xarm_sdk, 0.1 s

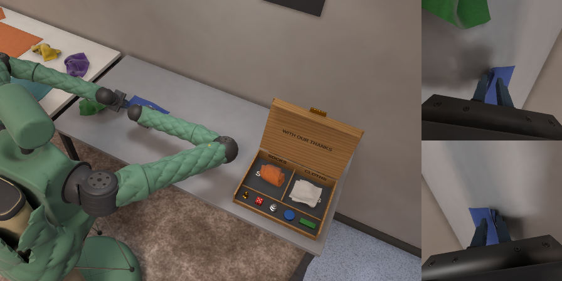R 726 -50 824, 61 -7 -79, -78 10 -62, 20. L 752 150 825, 61 -8 -79, 79 -9 61, 20. Base. Camera -353 -814 2258, 58 23 -78, 42 -91 4
right.set_servo_cartesian([726.4, -50.3, 824.5, -142.0, 0.3, -97.0])
right.set_gripper_position(156)
left.set_servo_cartesian([752.0, 150.3, 824.8, 142.3, 0.2, 83.0])
left.set_gripper_position(157)
base.move(0.0, 0.0, 0.0)

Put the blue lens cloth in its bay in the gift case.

right.set_servo_cartesian([725.5, -50.1, 826.0, -142.0, 0.3, -97.0])
left.set_servo_cartesian([750.2, 150.4, 826.1, 142.3, 0.2, 83.0])
